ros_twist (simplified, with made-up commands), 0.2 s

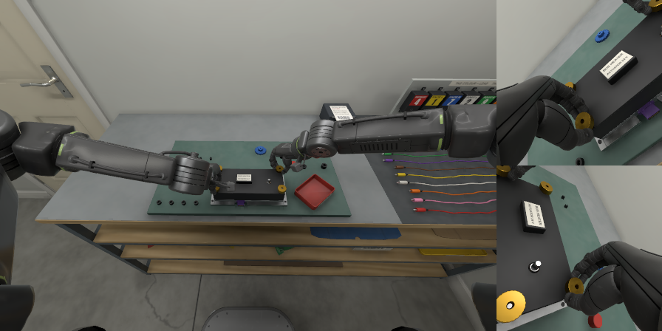R 530 -101 91, -1 -1 -100, 74 68 -2, 19, tips 12 24 104, 20 54 105, 5 56 105, -8 34 48, -18 34 43. L 458 98 91, -1 0 -100, -100 4 1, 18, tips 11 -23 104, 20 -53 105, 5 -54 105, -8 -35 48, -18 -34 44. Base. Head 0 49. Camera 134 0 560, 66 0 -75, 0 -100 0

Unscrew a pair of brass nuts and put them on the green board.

right_twist: {linear: {x: 0.003, y: 0.001, z: 0.002}, angular: {x: 0.00, y: 0.00, z: 1.39}}
right_gripper: {position: 0.004}
right_thumb: {thumb_x: 0.000, thumb_y: 0.000, thumb_z: 0.000}
right_index: {index_x: 0.000, index_y: 0.000, index_z: 0.000}
right_middle: {middle_x: 0.000, middle_y: 0.000, middle_z: 0.000}
right_ring: {ring_x: -0.005, ring_y: 0.005, ring_z: -0.006}
right_little: {little_x: -0.001, little_y: 0.006, little_z: -0.005}
left_twist: {linear: {x: 0.004, y: 0.001, z: 0.000}, angular: {x: 0.00, y: 0.00, z: 1.48}}
left_gripper: {position: 0.003}
left_thumb: {thumb_x: 0.005, thumb_y: -0.003, thumb_z: -0.001}
left_index: {index_x: 0.000, index_y: 0.000, index_z: 0.000}
left_middle: {middle_x: 0.000, middle_y: 0.000, middle_z: 0.000}
left_ring: {ring_x: 0.000, ring_y: -0.007, ring_z: -0.006}
left_little: {little_x: -0.001, little_y: -0.004, little_z: -0.005}
cmd_vel: {linear: {x: 0.001, y: 0.001}, angular: {z: 0.00}}
head: {pan: 0.00, tilt: 0.00}
